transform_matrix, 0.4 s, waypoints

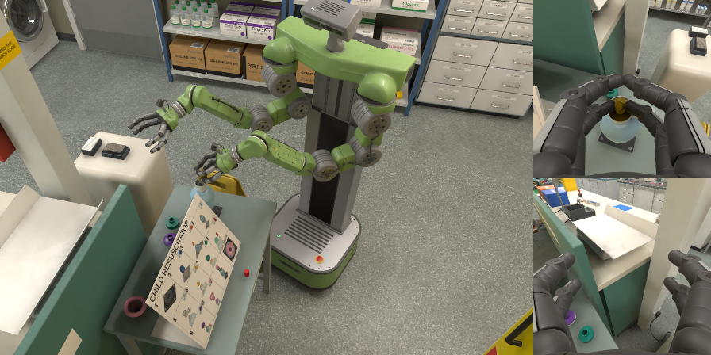R 587 -446 361, 93 -24 -28, -25 -97 0, 108, tips 18 -62 146, 18 62 147, -18 62 147, -18 -62 147. L 529 -235 260, 53 -66 -53, -78 -62 0, 0, tips 19 8 146, 18 -5 146, -18 -15 146, -18 11 146. Base. Camera 1248 571 1392, -55 -39 -74, -58 81 0
right matrix: 0.269 -0.251 0.930 0.587 -0.069 -0.968 -0.241 -0.446 0.961 0.000 -0.278 0.361; gripper: 0.108; thumb: 0.018 -0.062 0.146; index: 0.018 0.062 0.147; middle: -0.018 0.062 0.147; ring: -0.018 -0.062 0.147
left matrix: 0.328 -0.783 0.528 0.529 -0.419 -0.622 -0.662 -0.235 0.846 -0.005 -0.532 0.260; gripper: 0.000; thumb: 0.019 0.008 0.146; index: 0.018 -0.005 0.146; middle: -0.018 -0.015 0.146; ring: -0.018 0.011 0.146
base: 0.000 0.000 0.000

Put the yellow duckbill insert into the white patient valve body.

right matrix: 0.269 -0.242 0.932 0.587 -0.066 -0.970 -0.233 -0.446 0.961 0.001 -0.277 0.361; thumb: 0.019 -0.062 0.146; index: 0.018 0.061 0.147; middle: -0.018 0.062 0.146
left matrix: 0.324 -0.780 0.535 0.538 -0.416 -0.626 -0.660 -0.244 0.850 -0.009 -0.527 0.252; thumb: 0.019 0.005 0.145; index: 0.018 -0.003 0.145; middle: -0.018 -0.010 0.145; ring: -0.018 0.006 0.145
